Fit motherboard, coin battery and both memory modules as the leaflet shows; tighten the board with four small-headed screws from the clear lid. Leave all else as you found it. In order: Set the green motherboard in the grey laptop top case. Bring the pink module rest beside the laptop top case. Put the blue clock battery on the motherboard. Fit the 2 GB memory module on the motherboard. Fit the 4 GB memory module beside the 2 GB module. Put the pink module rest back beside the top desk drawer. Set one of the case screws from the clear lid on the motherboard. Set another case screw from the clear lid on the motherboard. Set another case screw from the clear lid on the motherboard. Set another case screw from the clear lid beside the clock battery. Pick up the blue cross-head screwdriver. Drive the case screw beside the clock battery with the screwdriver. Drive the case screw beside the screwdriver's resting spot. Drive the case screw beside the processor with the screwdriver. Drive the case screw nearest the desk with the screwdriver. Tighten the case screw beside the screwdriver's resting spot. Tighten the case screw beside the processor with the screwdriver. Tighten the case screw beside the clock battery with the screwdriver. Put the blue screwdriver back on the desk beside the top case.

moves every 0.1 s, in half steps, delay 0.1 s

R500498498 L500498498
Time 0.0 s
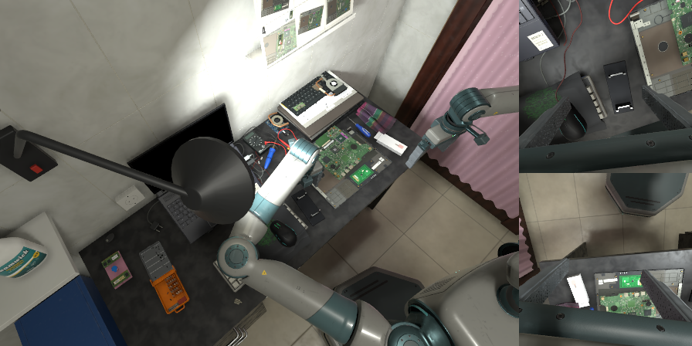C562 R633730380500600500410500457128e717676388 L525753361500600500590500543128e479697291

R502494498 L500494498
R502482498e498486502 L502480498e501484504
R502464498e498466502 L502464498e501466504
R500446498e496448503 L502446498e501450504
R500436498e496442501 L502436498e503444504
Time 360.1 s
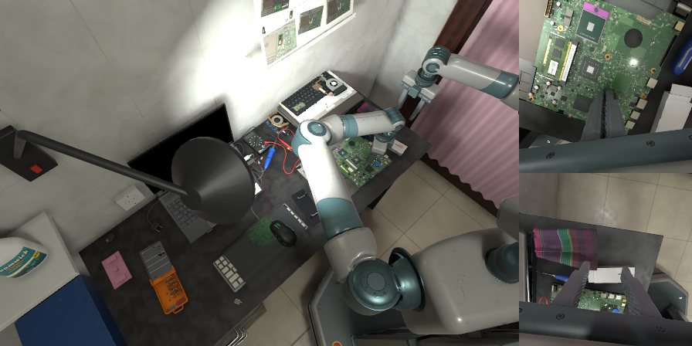C562 R639750444500600500563500423056e706686392 L606781409500600500537500593004e531690374

L500504500500530500500e506500501
L500504500500540500500
L500504500500542500500
L500504500500530500500
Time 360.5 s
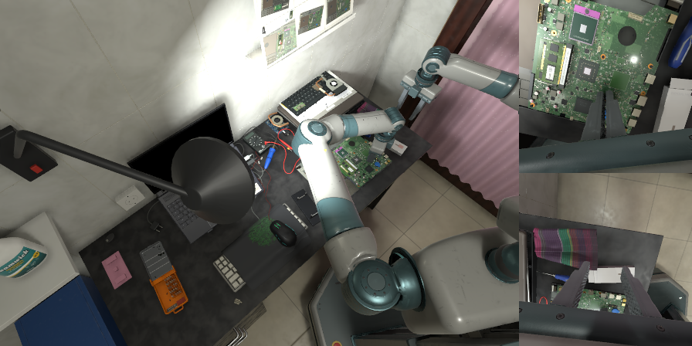C562 R639750444500600500563500423056e706686392 L606781409500600500549500587004e532689374

hold
L500502498
L498500498
hold
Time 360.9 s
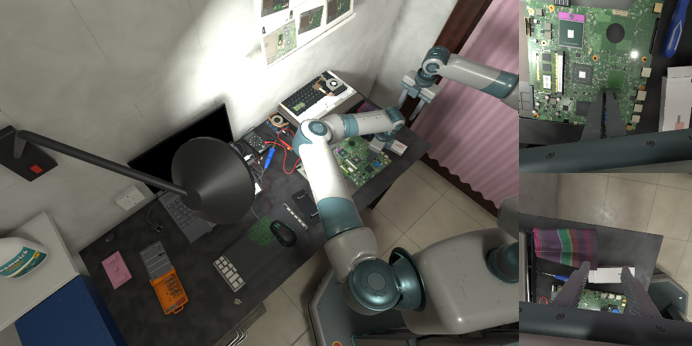C562 R639750444500600500563500423056e706686392 L606781409500600500560500580004e532689374

hold
L498498498
L500496498
L500494498
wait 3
L498498498502492500504
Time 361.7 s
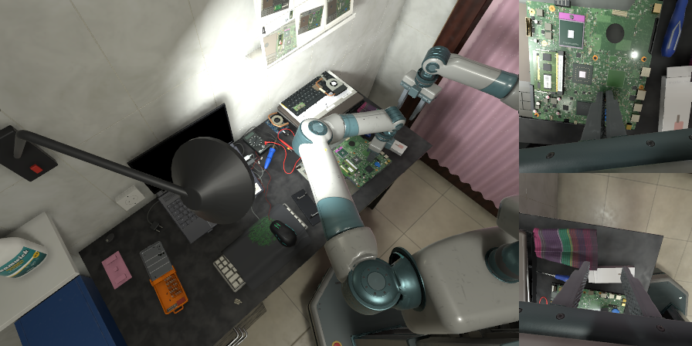C562 R639750444500600500563500423056e706686392 L606780409500600500560500580004e532689374

L498498498502486500500
L498500498500486500500
hold
L499502496
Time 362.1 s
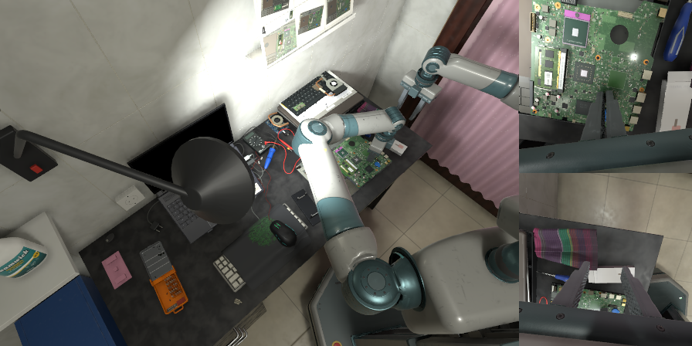C562 R639750444500600500563500423056e706685392 L606781409500600500555500584004e532689374

L500504498
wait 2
L500500498
L499496496
L499494496
hold
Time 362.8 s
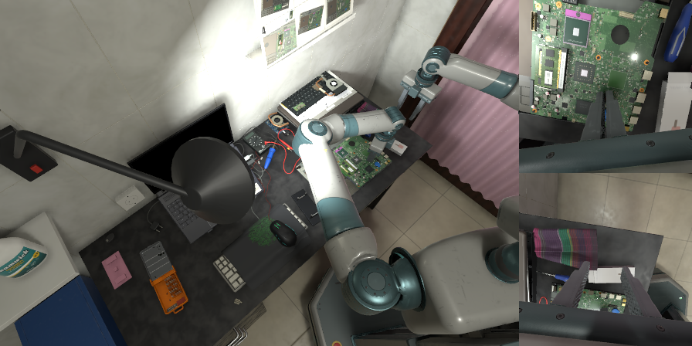C562 R639750444500600500563500423056e706686392 L606781409500600500554500584004e532689374

hold
L500500498
L500502498
L500504498
